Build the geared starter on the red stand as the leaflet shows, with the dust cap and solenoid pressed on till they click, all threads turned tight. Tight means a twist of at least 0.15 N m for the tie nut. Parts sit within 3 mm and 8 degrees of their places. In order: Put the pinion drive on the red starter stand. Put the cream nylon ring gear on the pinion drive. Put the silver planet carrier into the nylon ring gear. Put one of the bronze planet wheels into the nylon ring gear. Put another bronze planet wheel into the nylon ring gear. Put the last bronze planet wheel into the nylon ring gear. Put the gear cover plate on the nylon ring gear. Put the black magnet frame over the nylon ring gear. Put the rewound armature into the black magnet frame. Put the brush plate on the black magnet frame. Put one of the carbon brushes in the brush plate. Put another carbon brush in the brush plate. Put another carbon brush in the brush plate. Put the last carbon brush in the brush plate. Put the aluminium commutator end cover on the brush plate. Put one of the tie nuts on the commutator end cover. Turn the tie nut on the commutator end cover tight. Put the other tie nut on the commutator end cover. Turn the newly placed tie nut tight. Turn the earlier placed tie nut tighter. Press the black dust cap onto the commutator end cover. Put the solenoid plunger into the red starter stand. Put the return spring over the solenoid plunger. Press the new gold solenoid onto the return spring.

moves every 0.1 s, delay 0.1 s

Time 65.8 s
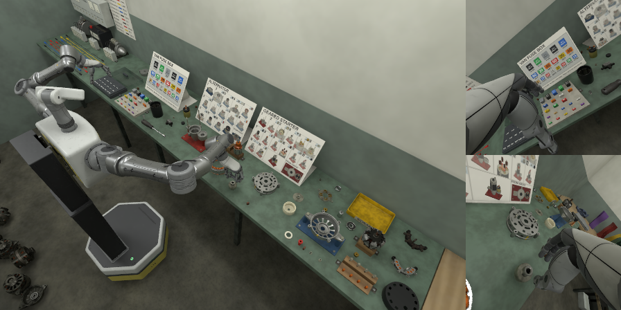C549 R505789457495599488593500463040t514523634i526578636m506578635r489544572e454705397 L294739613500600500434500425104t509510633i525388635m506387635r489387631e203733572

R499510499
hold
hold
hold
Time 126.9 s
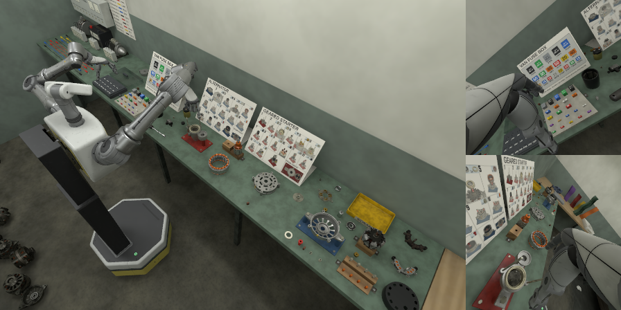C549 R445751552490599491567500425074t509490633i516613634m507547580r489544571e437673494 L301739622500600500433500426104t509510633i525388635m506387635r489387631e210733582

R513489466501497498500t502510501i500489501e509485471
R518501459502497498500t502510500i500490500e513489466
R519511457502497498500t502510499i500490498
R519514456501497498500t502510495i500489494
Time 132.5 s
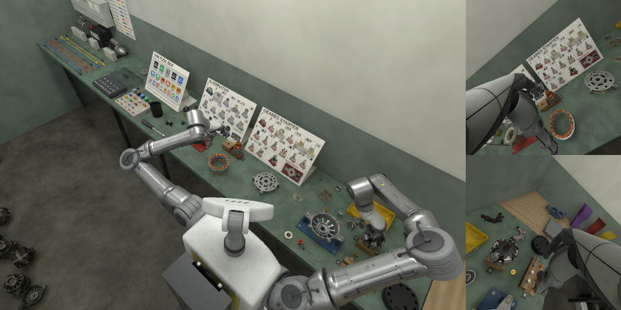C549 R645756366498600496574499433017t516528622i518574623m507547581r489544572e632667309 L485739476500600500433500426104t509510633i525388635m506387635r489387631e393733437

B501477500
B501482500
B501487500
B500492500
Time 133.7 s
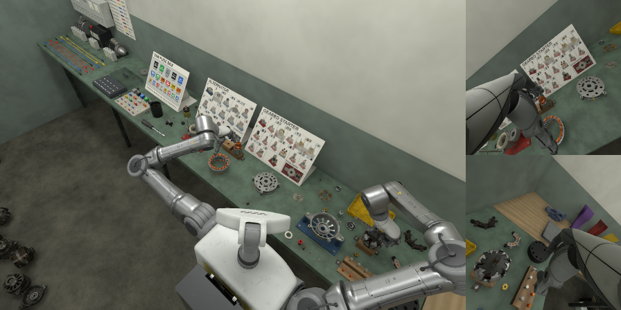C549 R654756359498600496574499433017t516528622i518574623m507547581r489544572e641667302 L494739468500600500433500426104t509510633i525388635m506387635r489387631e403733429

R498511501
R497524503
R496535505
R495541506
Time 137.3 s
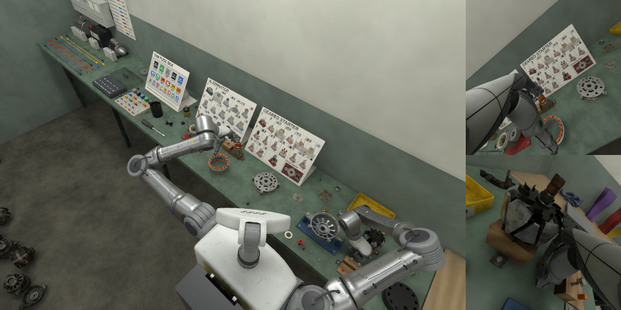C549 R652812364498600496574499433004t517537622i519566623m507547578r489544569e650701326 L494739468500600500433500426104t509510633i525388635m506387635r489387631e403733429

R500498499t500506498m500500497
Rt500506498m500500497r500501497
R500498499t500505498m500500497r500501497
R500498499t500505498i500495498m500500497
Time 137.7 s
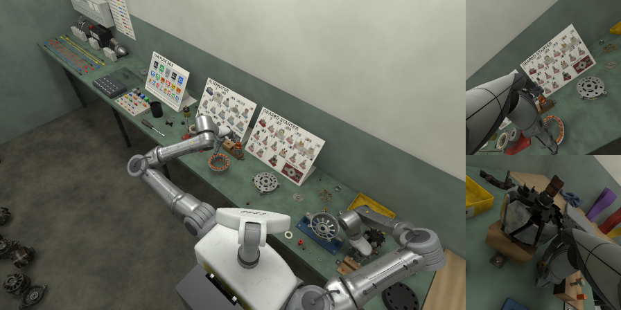C549 R652812364498600496574499433003t517537622i519566624m507547573r489545565e650701326 L494739468500600500433500426104t509510633i525388635m506387635r489387631e403733429

R500498499t500505498m500501498r500501498
R500498499
R500498499
R500498498
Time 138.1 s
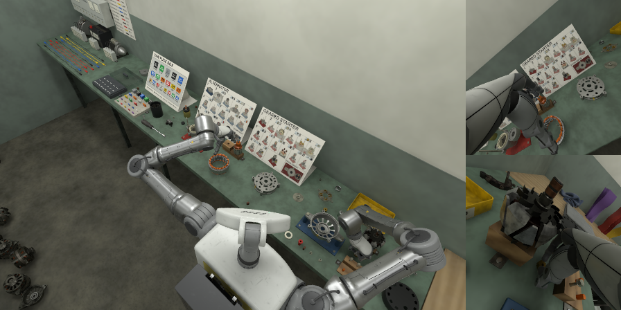C549 R652811364498600496574499433004t517537622i518566624m507548571r489546563e650701326 L494739468500600500433500426104t509510633i525388635m506387635r489387631e403733429

hold
R500499499
hold
hold
R500486499
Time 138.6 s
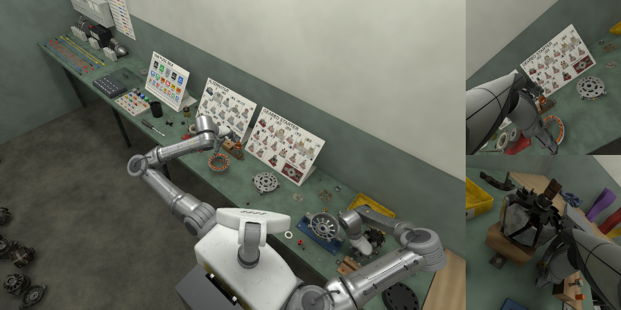C549 R652811364498600496574499433004t517537622i518566624m507548571r489546563e650700326 L494739468500600500433500426104t509510633i525388635m506387635r489387631e403733429

R500472499
R500461499
R500454499t500505498m500500499r500500499
R500450500t500507498i501493497m500501498e494470484
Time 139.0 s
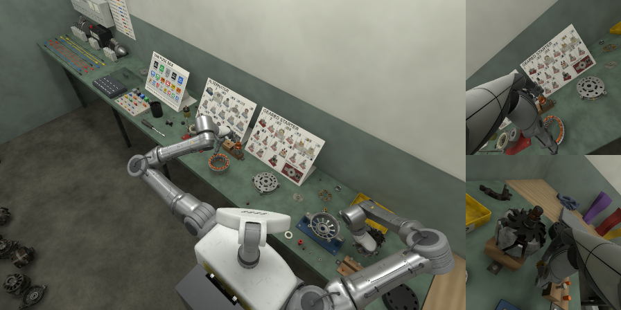C549 R652798364498600497574499433004t517537622i518566624m507548571r489546563e650694322 L494739468500600500433500426104t509510633i525388635m506387635r489387631e403733429

R500449501500500501500t500508498i501492497r500500498e492470485
R500449501t500509497i502491496m500500498
R500448500t500510496i502490496m500500499
R500448500t500511496i502489495r500501500
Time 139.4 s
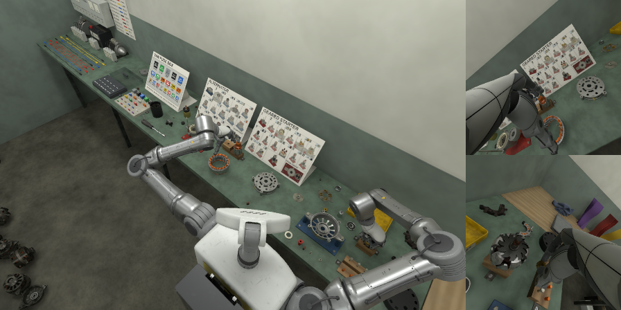C549 R652772365498600497574500433004t517537622i519566624m507548568r489546560e646678312 L494739469500600500433500426104t509510633i525388635m506387635r489387631e403733429

R500449500t500511496
R500453500499501500500t500511496
R501459500t500511496e490483494
R501468500t500511496e491486496
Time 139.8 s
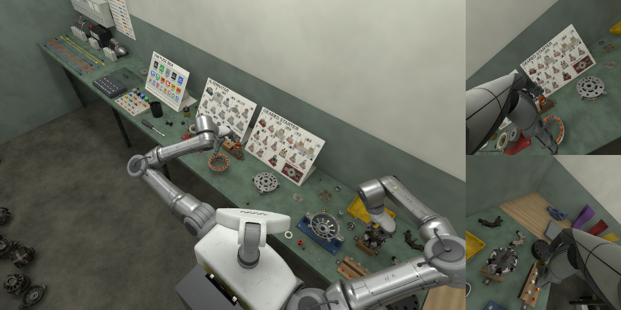C549 R652752365497600497574500432004t517537623i518566624m507549568r489547561e642669306 L494739468500600500433500426104t509510633i525388635m506387635r489387631e403733429

R501477500t500509497i502491496
R500488499t500508497i502492497r500500499
R500496499t499505498i501495498
Rt499505498r500499500
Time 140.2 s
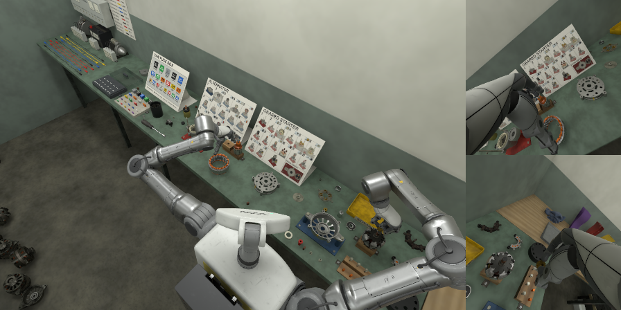C549 R652745366497600496574499432004t517537623i519566624m507549568r489547560e640666305 L494739468500600500433500426104t509510633i525388635m506387635r489387631e403733429

Rt499505498m500500501r500499501
R500500498t499505498
Rt499505498r500500501 B500502500
Rt499505498 B500506500
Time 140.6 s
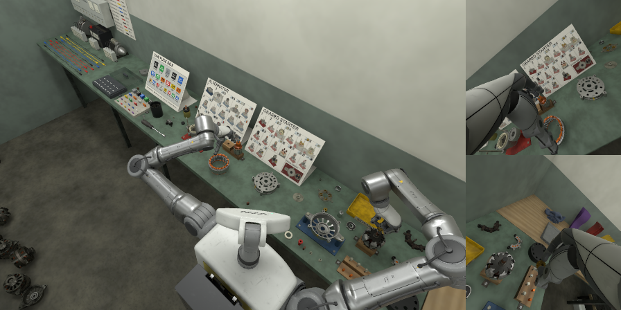C549 R652746366497600496574499432004t517537622i519566624m507549569r489546561e640666305 L494739469500600500433500426104t509510633i525388635m506387635r489387631e402733430

Rt499505498 B500510500
Rt499505498 B500514500
Rt499505498 B500518500
Rt499505498 B500522500
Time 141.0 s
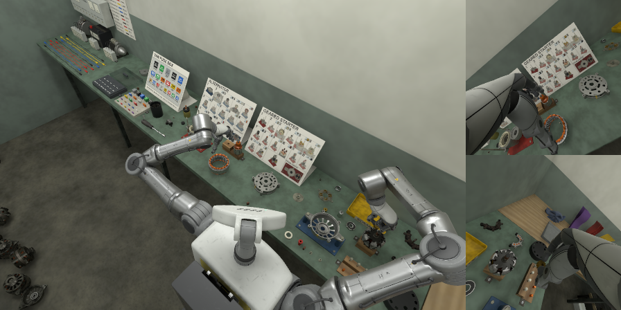C549 R649746369497600496574499432004t517537622i519566624m507549569r489546561e637666307 L491739472500600500433500426104t509510633i525388635m506387635r489387631e400733432

Rt499505498 B500525499
Rt499505499 B500529499
Rt499505499 B500533500
Rt499505498 B500537500
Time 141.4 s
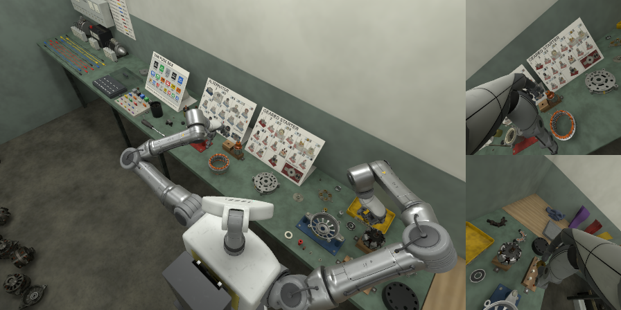C549 R639746378497600496573499432004t517537623i519566624m507549569r489546561e627666317 L481739481500600500433500426104t509510633i525388635m506387635r489387631e389733442

Rt499505498 B500541500
Rt499505498 B500544499
Rt499505498 B500547499
Rt499505498 B500549500
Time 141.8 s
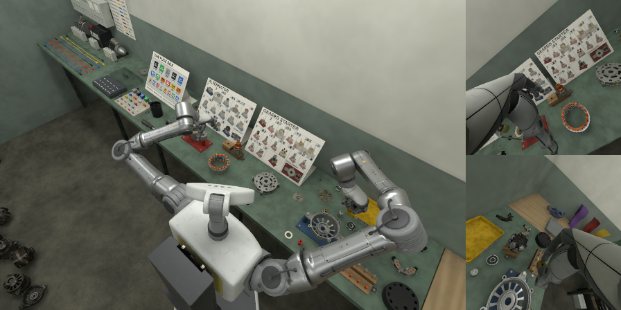C549 R625746391497600496573499432004t517537622i519566624m507549569r489546561e612666330 L467739494500600500432500426104t509510633i525388635m506387635r489387631e375733455

Rt499505498 B499552500
Rt499505498 B499555499
Rt499505498 B500558499
Rt499505498 B500560499
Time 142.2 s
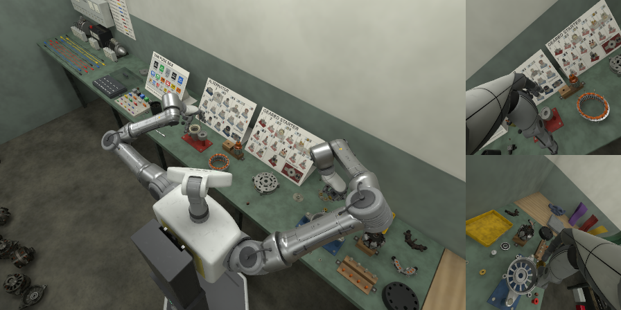C549 R609746404497600496573499432004t517537622i519566624m507549569r489546561e599666342 L452739508500600500432500426104t509510633i525388635m506387635r489387631e362733467

Rt499505498 B500562499
Rt499505498 B500564500
Rt499505499 B500566500
Rt499505499 B500567499
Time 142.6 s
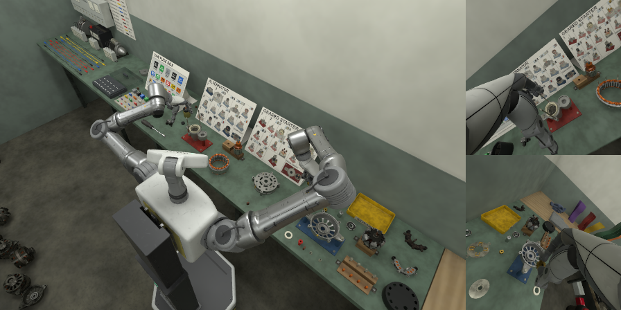C549 R589746423497600496573499432004t517537622i519566624m507549569r489546561e579666360 L431739527500600500432500426104t509510633i525388635m506387635r489387631e342733486

Rt499505498 B500568499
Rt499505498 B500570499
Rt499505498 B500571499
Rt499505498 B500571499
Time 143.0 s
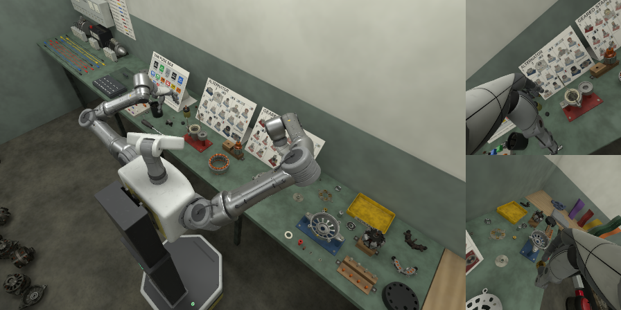C549 R567746443497600496573499432004t517537623i519566624m507549569r489546561e557666380 L409739548500600500432500427104t509510633i525388635m506387635r489387631e320733507

Rt499505498 B500571500
Rt499505498 B500571500
Rt499505498 B500571499
Rt499505498 B499570499
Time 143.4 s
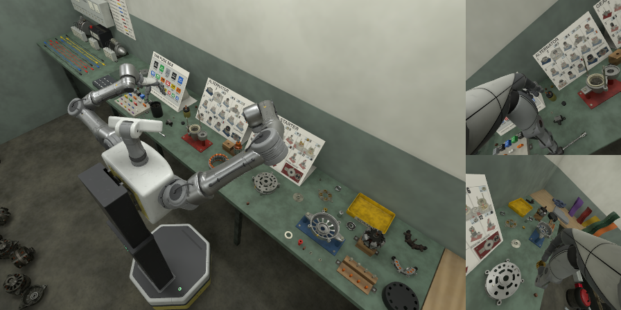C549 R543746465498600496573499431004t517537622i519566624m507549569r489546561e534666401 L386739569500600500432500427104t509510633i525388635m506387635r489387631e297733528

Rt499505498 B499570499
Rt499505498 B500570499
Rt499505498 B500568499
Rt499505498 B500566500
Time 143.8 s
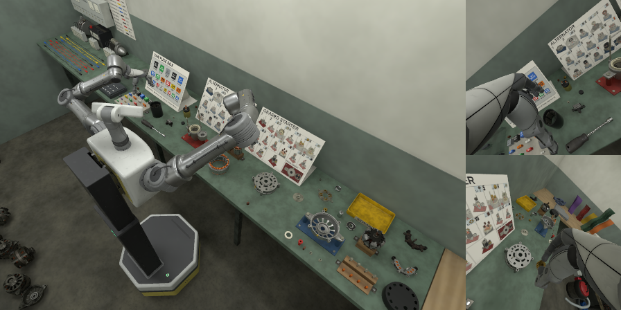C549 R518745488498600496573499431004t517537622i519566624m507549569r489546561e505666427 L361739593500600500432500427104t509510633i525388635m506387635r489387631e269733555

Rt499505499 B500565500
Rt499505499 B500563499
Rt499505498 B500561499
Rt499505498 B500560499
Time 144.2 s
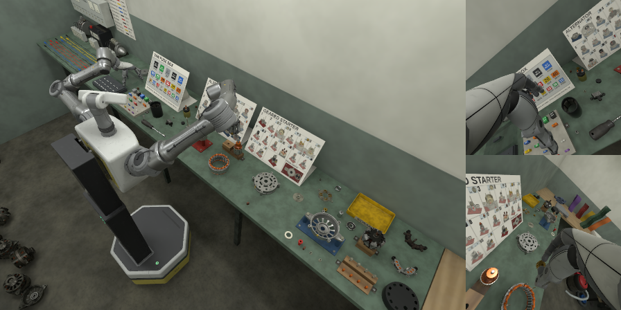C549 R500746504498600496572499431004t517537623i519566624m507549569r489546561e490666441 L344739610500600500432500427104t509510633i525388635m506387635r489387631e254733569

Rt499505498 B500557499
Rt499505498 B500554500
Rt499505498 B500551500
Rt499505498 B500548499
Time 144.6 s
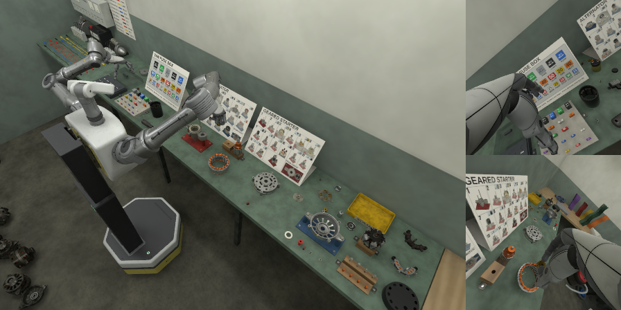C549 R480746523498600496572499431004t517537622i519566624m507549569r489546561e467666462 L324739629500600500431500427104t509510633i525388635m506387635r489387631e232733591

Rt499505498 B500545499
Rt499505498 B500543500
Rt499505498 B500539500
Rt499505498 B500535499
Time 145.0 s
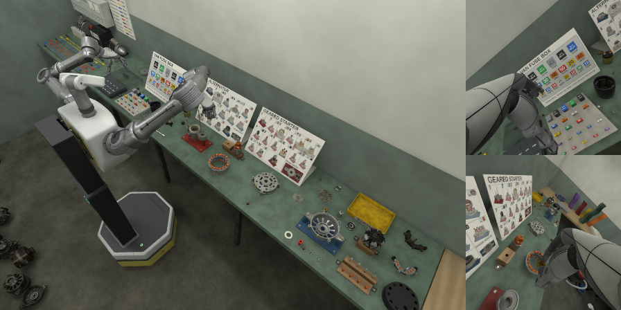C549 R468746534498600496572499431004t517537622i519566624m507549569r489546561e457666472 L312739640500600500431500427104t509510633i525388635m506387635r489387631e221733601

Rt499505498 B500531499
Rt499505498 B499528500
Rt499505499 B499524500
Rt499505499 B500520500
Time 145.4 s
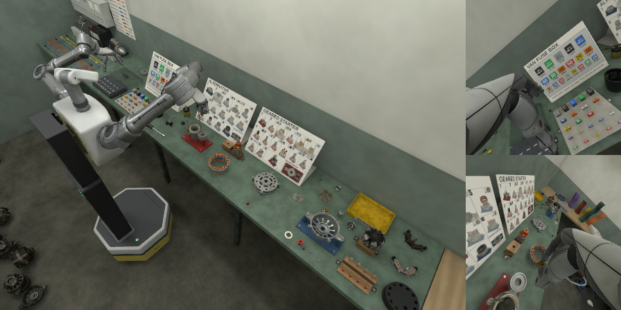C549 R458746543497600496572499431004t517537622i519566624m507549569r489546561e446666481 L302739649500600500431500427104t509510633i525388635m506387635r489387631e211732611

Rt499505498 B500517500
Rt499505498 B500513500
Rt499505498 B500508500
Rt499505498
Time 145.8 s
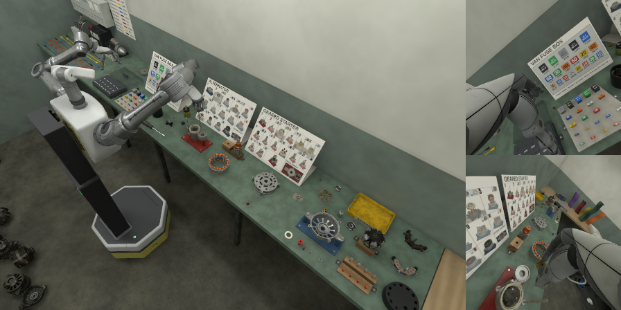C549 R453746548498600496572499431004t517537623i519566624m507549569r489546561e441666487 L297739654500600500431500427104t509510633i525388635m506387635r489387631e205732616

Rt499505498
Rt499505498
Rt499505498
Rt499505498
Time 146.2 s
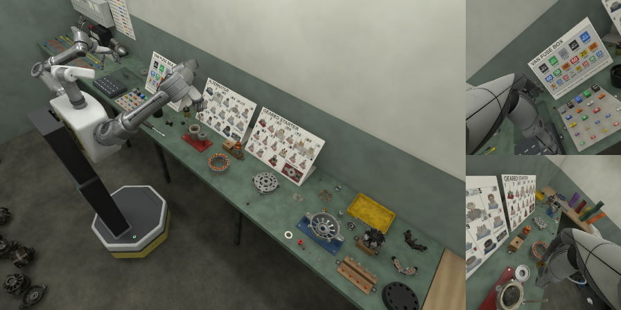C549 R453746548497600496572499431004t517537622i519566624m507549569r489546561e440666487 L297739654500600500431500427104t509510633i525388635m506387635r489387631e205732617

Rt499505498
Rt499505498
Rt499505498
Rt499505498
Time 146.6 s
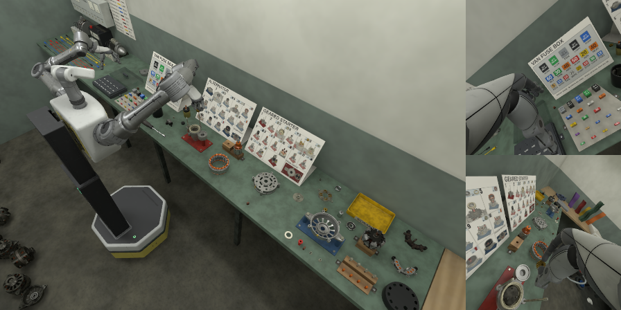C549 R453746548498600496572499431004t517537622i519566624m507549569r489546561e440666487 L297739654500600500431500427104t509510633i525388635m506387635r489387631e205733617

Rt499505499
Rt499505499
R494504502t499505498
R486512507500499500500t499505498
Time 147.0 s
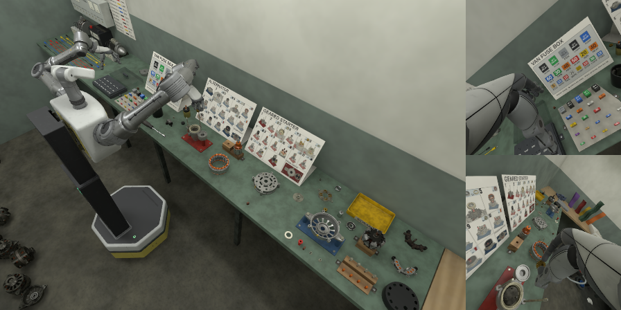C549 R453746548498600496572499431004t517537623i519566624m507549569r489546561e440666487 L297739654500600500431500427104t509510633i525388635m506387635r489387631e205733617

R485523508500498500500t499505498
R491533505t499505498
R496539501t499505498
R499541498501500500500t499506498i501493497
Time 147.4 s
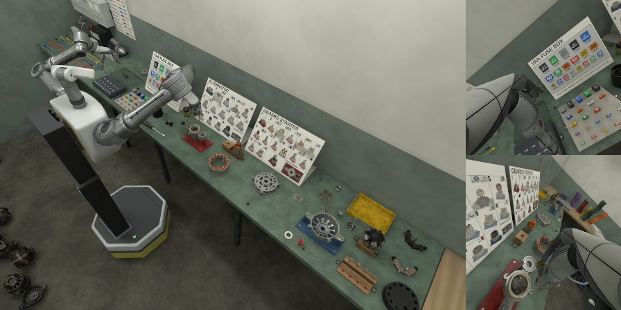C549 R448758552498600496573499432004t517537623i519566624m507549569r489546561e441670494 L297739654500600500431500427104t509510633i525388635m506387635r489387631e205733617

R500540498t499507497i501492496m500500499r500500499e506517515
R500539498t499509497i502491496
R499534498t499510496i502490495
R499527498t499511496i502489495
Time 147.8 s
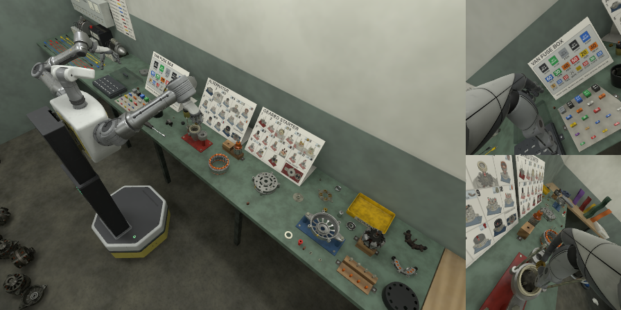C549 R448777552498600496573499432004t517537622i519566624m507549568r489546560e445680502 L297739654500600500431500427104t509510633i525388635m506387635r489387631e205733617

R500516498t499511496
R500506498t499509496i501491496
R500501498t498506498i500494498r500501500
Rt498505498i500495498
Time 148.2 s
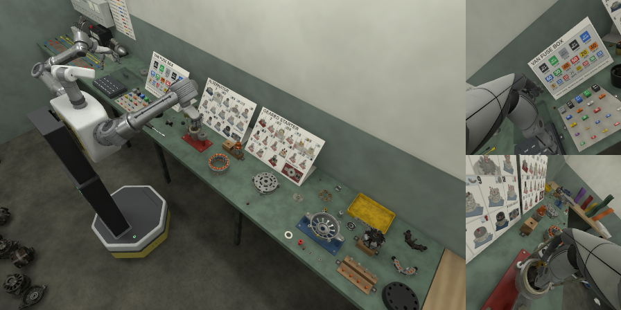C549 R448782551498600496573499432004t517537622i519566624m507549568r489546560e445683503 L297739654500600500431500427104t509510633i525388635m506387635r489387631e205733617

R500499499t498505498i501495498m500500501r500500501
R500500499t498505498
R500503498500500499500t498505498
R500504498t498505498
R500504498t498505498
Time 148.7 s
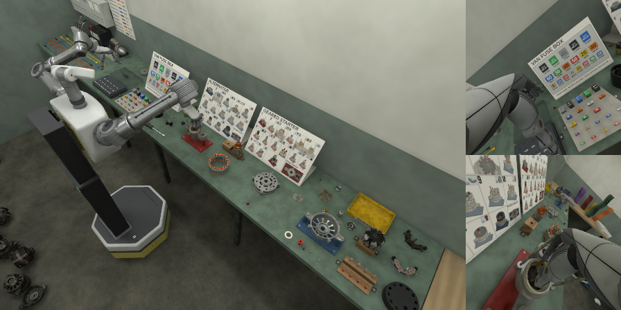C549 R448783551499600496573498432004t517537622i519566624m507549569r489546561e446683504 L297739654500600500431500427104t509510633i525388635m506387635r489387631e205733617

R500505498t498505498
R500505499t498505498
R500503499t498505498
Rt498505498
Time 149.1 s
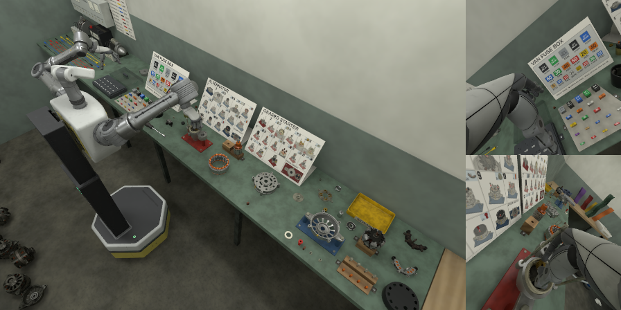C549 R448785551499600496573498432004t517537622i519566624m507549569r489546561e446684505 L297739654500600500431500427104t509510633i525388635m506387635r489387631e205733617

Rt498506498
Rt498505498
Rt498505498
Rt499502499i500498499
Rt500500501i500501500
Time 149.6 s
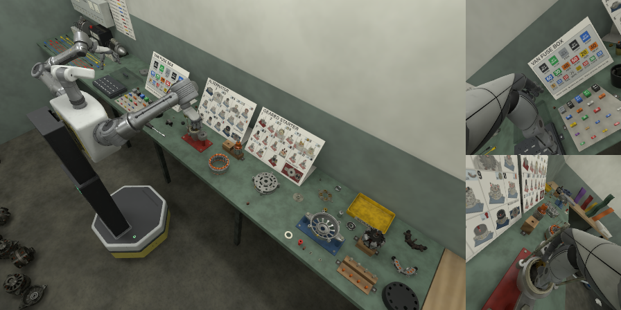C549 R448785551499600496573498432004t517537622i519566624m507549569r489546561e446684505 L297739654500600500431500427104t509510633i525388635m506387635r489387631e205733617

Rt500499500
hold
Rt500498499i500502500
Rt500498500i500503500
Rt499497500i499504500
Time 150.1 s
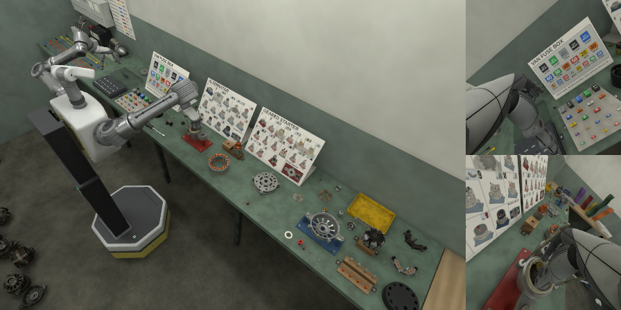C549 R448785551499600496573498432006t517535622i519567623m507549569r489546561e446684505 L297739654500600500431500427104t509510633i525388635m506387635r489387631e205733617

Ri499504501
Rt500499500i499504501
hold
hold
R500487498i500503501
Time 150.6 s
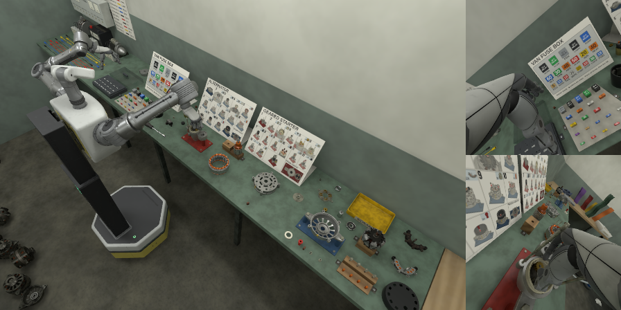C549 R448785551499600496573498432010t517533622i518570623m507549569r489546561e446684505 L297739654500600500431500427104t509510633i525388635m506387635r489387631e205733617

R500472498
R500459498t500499500i500499500m500499504r500498504e492477488
R500451499i500497500m500500506r500499506
R500446499m500500506r500499506
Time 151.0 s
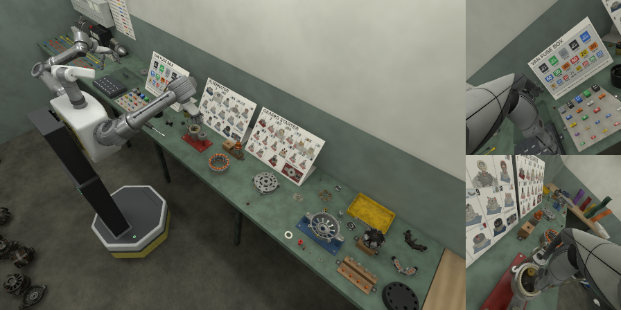C549 R448772551499600497573498432011t517533622i518571624m507548571r489545564e444678500 L297739654500600500431500427104t509510633i525388635m506387635r489387631e205733617

R500446500499499500500m500500506r500499505
R500451506499495501500m500499504r500499504
R499458513499491501500t500498500i500501500m500499504r500499503
R498475520498486501500t499495500i499505500m500500502e490490510
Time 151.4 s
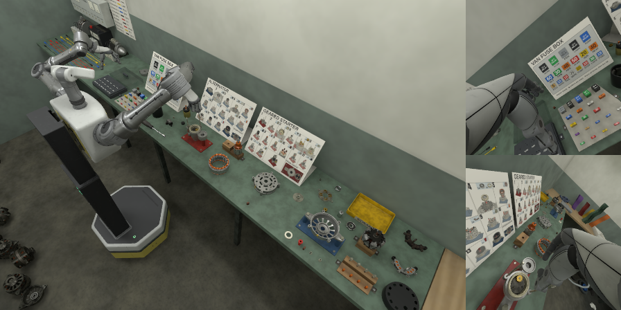C549 R448749553498600496577499436010t517532622i518570624m507547578r489544570e440668493 L297739654500600500431500427104t509510633i525388635m506387635r489387631e205733617

R498492525497483502500e492496518
R498502527497481502500
R498506527497481501500
R498507525498481501500
